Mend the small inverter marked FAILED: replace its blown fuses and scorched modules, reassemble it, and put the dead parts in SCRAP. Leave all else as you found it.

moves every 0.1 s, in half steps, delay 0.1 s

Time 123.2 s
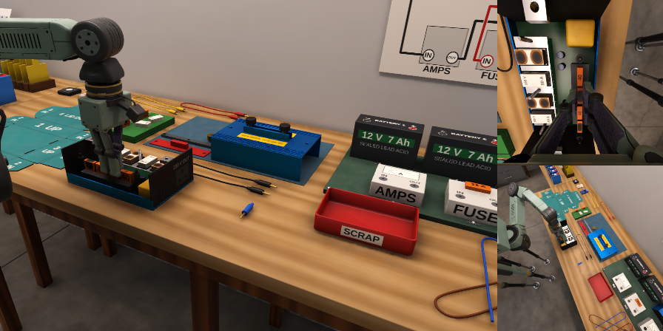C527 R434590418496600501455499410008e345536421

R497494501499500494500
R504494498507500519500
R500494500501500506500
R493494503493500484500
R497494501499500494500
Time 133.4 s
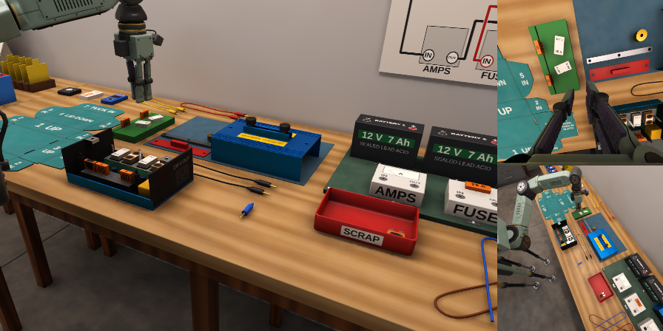C527 R426573488501600499583499444020e360533431

R429546550501472503500
R462558528501478503500
R484540511502488501500
hold
hold
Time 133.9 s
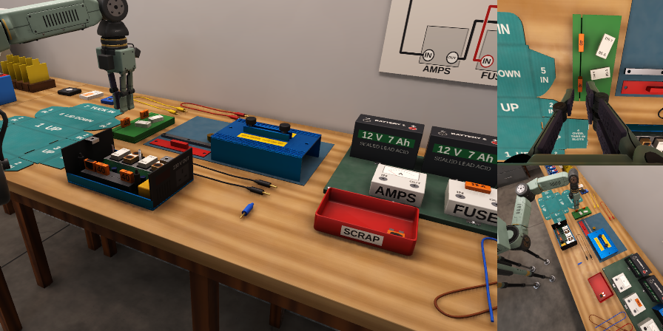C527 R415582496500600500591500458020e356537430

hold
R502500501
hold
R501510503
R501526503500504500500
R501536503500506500500
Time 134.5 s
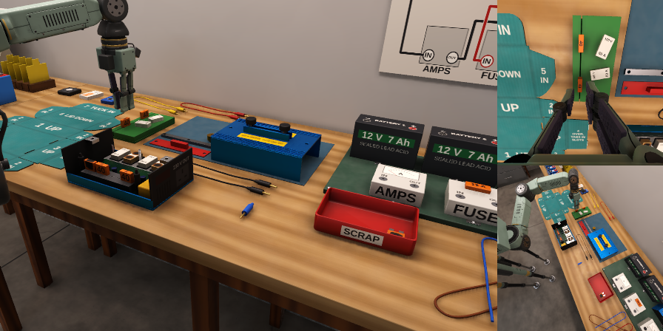C527 R416584496500600500591500458020e356538430

R501536503
R502528501
R500520500
R500512500
R500506500
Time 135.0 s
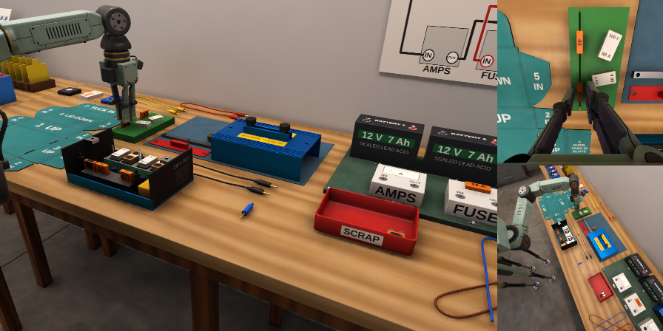C527 R416592496500600500590500456020e355542431

hold
hold
R500500500500500500480
hold
hold
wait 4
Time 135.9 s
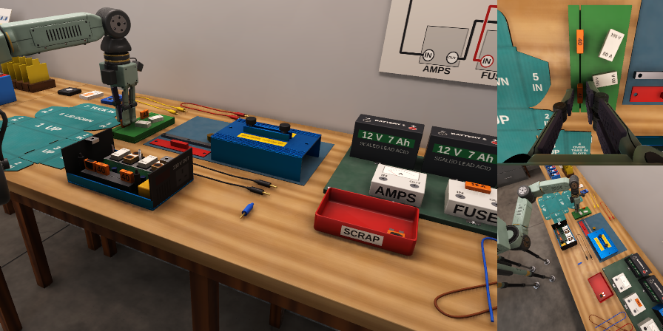C527 R416592496500600500590500456016e355542431

hold
hold
hold
hold
hold
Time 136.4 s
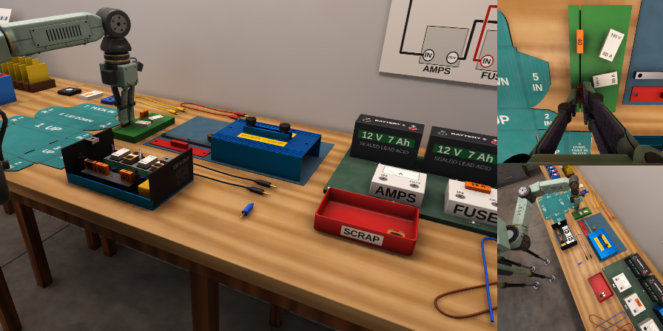C527 R416592496500600500590500455008e355542431

hold
hold
R500472500
R501440498500504500500
R504416486500522500500
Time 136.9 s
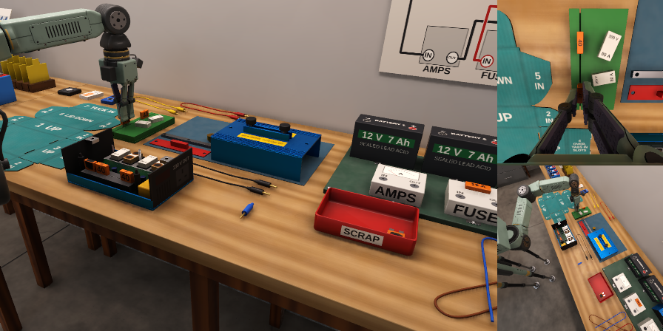C527 R416586496500600500589500454008e355539431

R507408469500542500500
R516436432500556500500e482480480
R526472396499562502500e465500474
R529492380499562502500
R530498375496560500500
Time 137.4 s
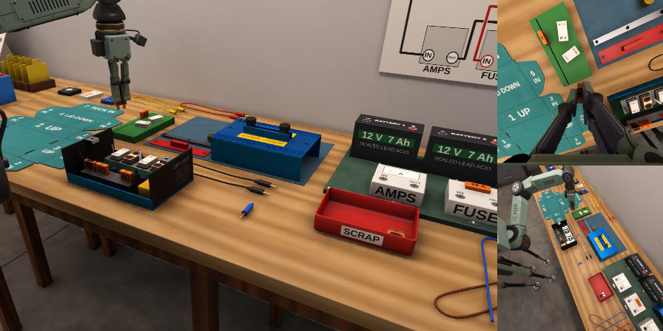C527 R421571476499600501556502417008e350534425

R531500373496562500500
R531502373497562501500e476486471
R531502373497560501500e482478472
R532502374496558500500
R532506374496560500500
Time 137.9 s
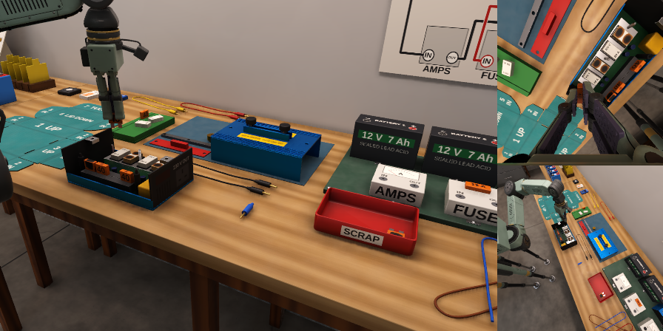C527 R429571441499600501501501400008e344532419

R528512381496562500500
R524526404497558498500
R516538432498548499500
R509528466497528501500
R504510490
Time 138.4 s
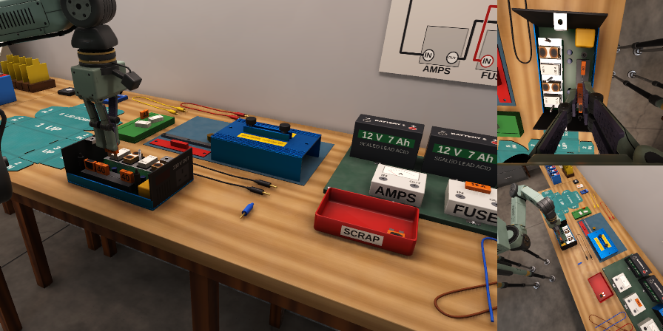C527 R433577419499600501457500410008e346538423

R501500498498502499500
hold
R500500500
R500504500
R499522497504498498500
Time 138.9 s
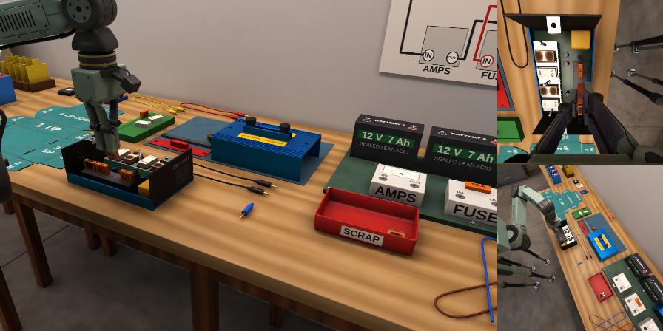C527 R434578419500600500456500410008e346539424

R500540496507498497500
R499542497504500498500
R500534500
R499524502
R500520500
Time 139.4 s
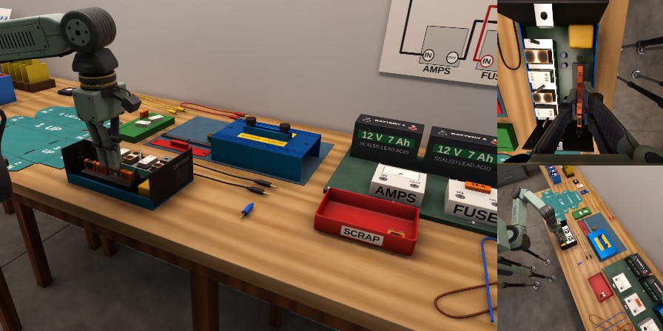C527 R434587418501600502456503410008e344543423

hold
hold
R500504500
hold
hold
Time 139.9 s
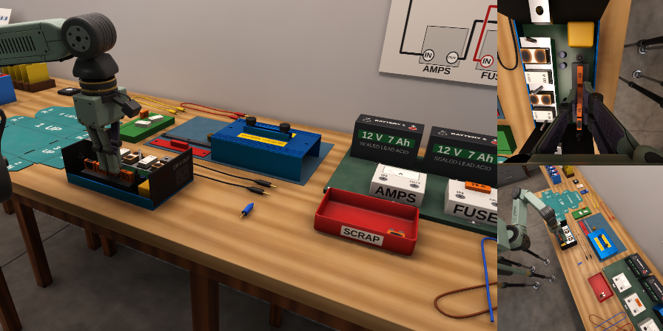C527 R433588418501600503456503410008e344544423

R500508500
R500514500
R502518501
R502520501
R502520501497500501500
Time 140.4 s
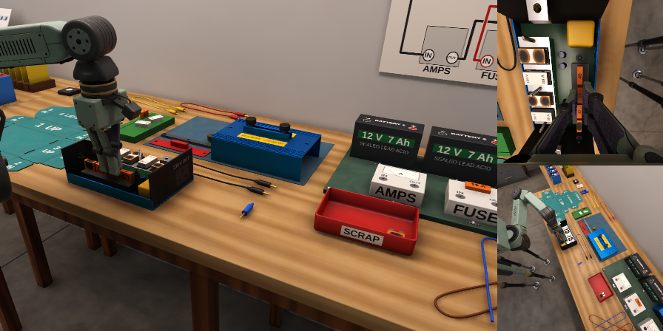C527 R433590418501600502456503410008e344545424

R502520501496500502500
R502520501496500502500
hold
R502512501497500501500
R502506501
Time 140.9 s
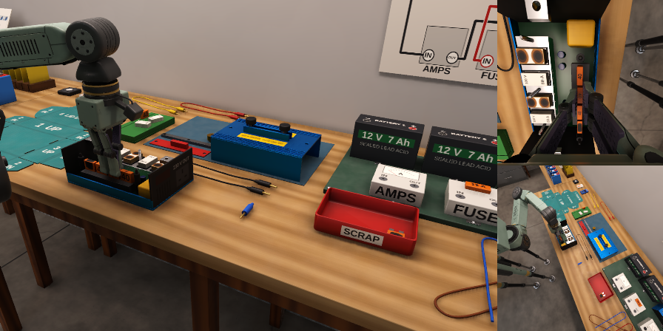C527 R434590419500600500456500410008e345545424

R502500501
R500498500
hold
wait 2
R502496501500500500514
hold
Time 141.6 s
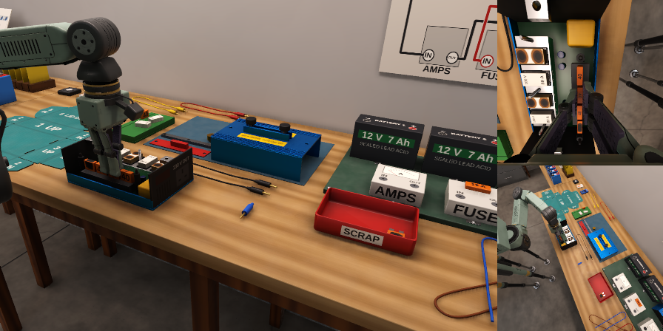C527 R434590419500600500456500410009e345545424

R500498500
hold
hold
hold
R500486500
R500458500
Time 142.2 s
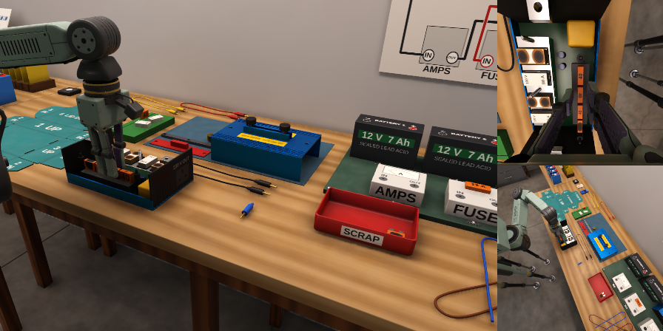C527 R434589419500600500456500410022e345544424

R481446507e483462471
R448456524e448464435
R431476533500500500503e442486429
R435490530500500500503e449500438
R457498521500500500503e468500457
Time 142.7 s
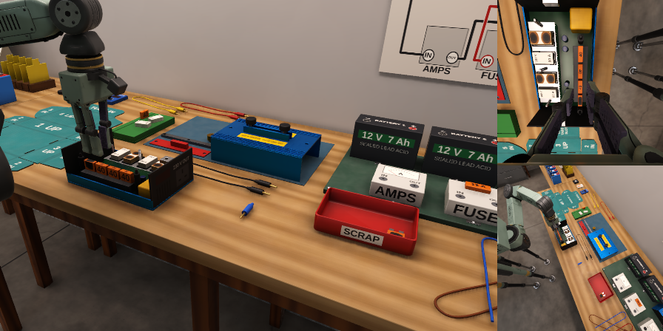C527 R423579424500600500456500410023e334538411

R480500509e488494478
hold
hold
hold
hold
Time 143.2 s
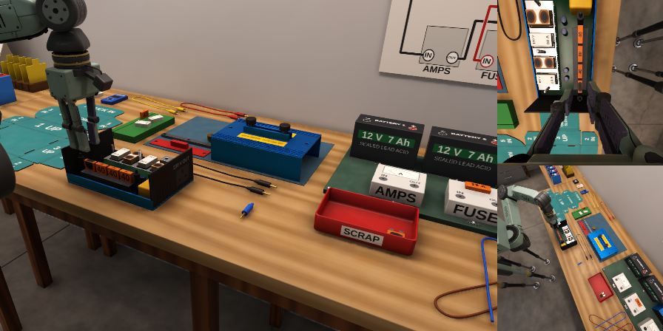C527 R419579426500600500456500410025e332538408

hold
R500520500
R499538502
R499544502
R500538500
R501528498
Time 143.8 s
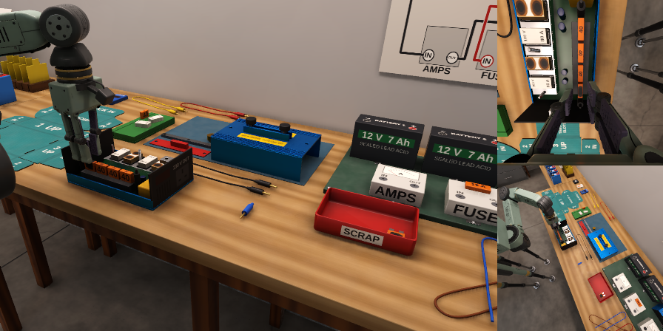C527 R419587426500600500456500410025e331542409

R500520500
R500510500
hold
hold
R500500500500500500475
hold
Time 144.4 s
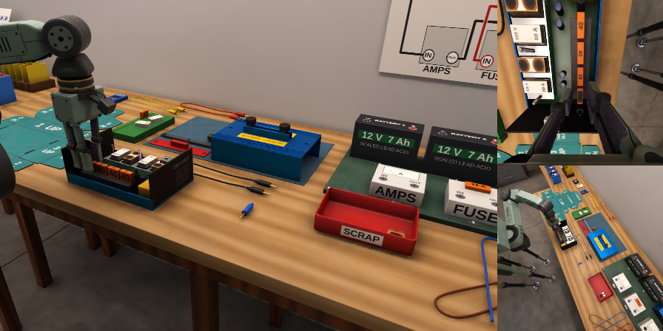C527 R419590426500600500456500410025e331543409

hold
hold
hold
hold
hold
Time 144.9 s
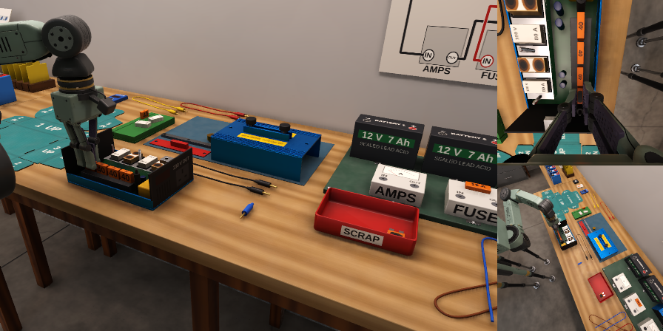C527 R419590426500600500456500410008e331543409

hold
hold
hold
R502498501502500508500
R503496499504500512500
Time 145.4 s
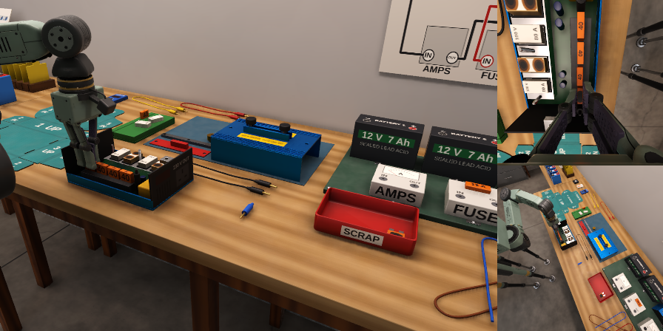C527 R419590426500600500456500410008e332542410

R499494502499500497500
R493494503493500481500
R497494501499500494500
R504494498507500516500
R500494500501500506500
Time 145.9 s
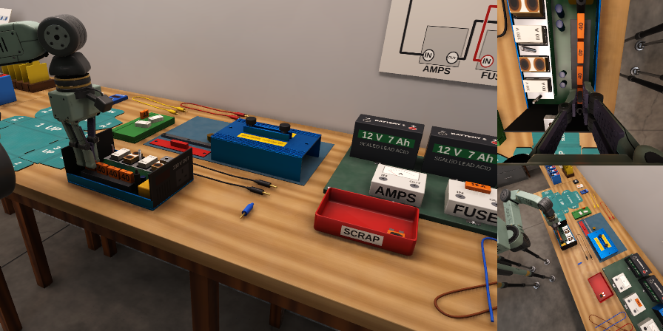C527 R419590426500600500456500410008e332541410

R496494502493500484500
R499492502499500494500
R504492498508500517500
R500492500503500507500
R494492501493500484500
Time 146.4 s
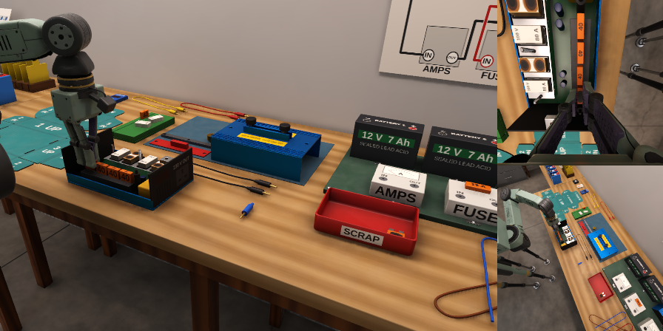C527 R419589426497600501456500410008e333541410

R499494502499498494500
R506494499508500517500
R503494499503500507500
R494494501492500483500
R496494502494500487500
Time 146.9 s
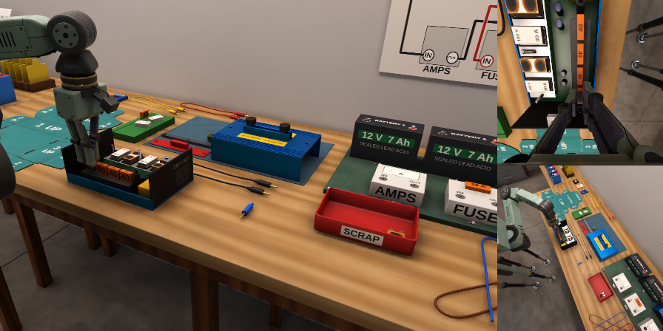C527 R419588426500600500456500410008e330544408

R503494499502500504500
R503496499504500509500
hold
hold
hold
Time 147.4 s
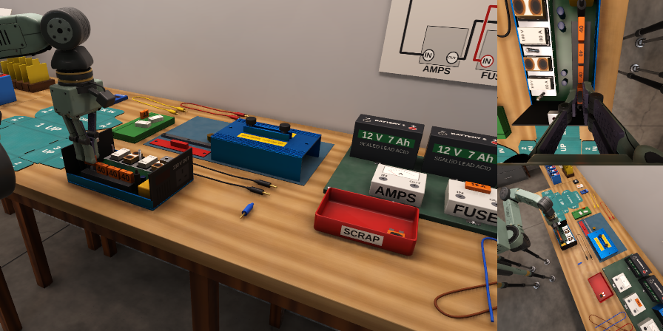C527 R419587426500600500456500410008e332542409

hold
hold
R501500498
R499500497
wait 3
R500478500
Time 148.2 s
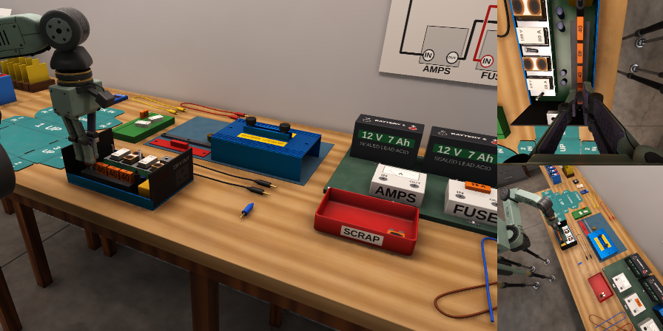C527 R419587426500600500456500410008e331542409

R500452500
R502424501
R510408499e522446499
R550426488
R591454478
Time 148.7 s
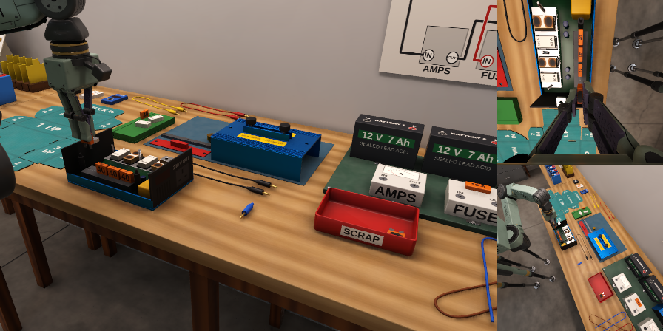C527 R421569425501600500456500410008e337530410

R613480473e593440562
R618494472500498500500e606470579
R621500471e618496591
R621502471e625506584
R622502469e630504568
